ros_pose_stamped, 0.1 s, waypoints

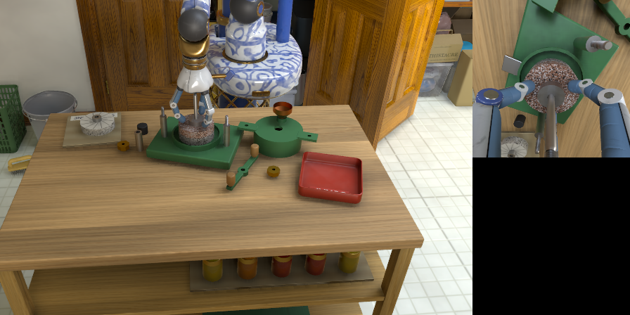R 506 -177 98, 0 0 -100, 91 -41 0, 56, tips 0 -36 147, 31 18 146, -31 18 146. Base. Camera 1601 -176 761, -80 8 -59, 8 100 2
pose: {position: {x: 0.5063, y: -0.1766, z: 0.0977}, orientation: {x: 0.839, y: 0.545, z: -0.003, w: 0.001}}
gripper: {position: 0.0556}
thumb: {thumb_x: 0.0000, thumb_y: -0.0357, thumb_z: 0.1467}
index: {index_x: 0.0311, index_y: 0.0180, index_z: 0.1465}
middle: {middle_x: -0.0308, middle_y: 0.0181, middle_z: 0.1462}
base: {forward: 0.0000, left: 0.0000, turn_left: 0.000}

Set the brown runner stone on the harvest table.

pose: {position: {x: 0.5064, y: -0.1766, z: 0.0944}, orientation: {x: 0.838, y: 0.546, z: -0.002, w: 0.001}}
gripper: {position: 0.0439}
thumb: {thumb_x: 0.0000, thumb_y: -0.0267, thumb_z: 0.1467}
index: {index_x: 0.0241, index_y: 0.0140, index_z: 0.1465}
middle: {middle_x: -0.0248, middle_y: 0.0141, middle_z: 0.1462}
base: {forward: 0.0003, left: 0.0000, turn_left: 0.001}
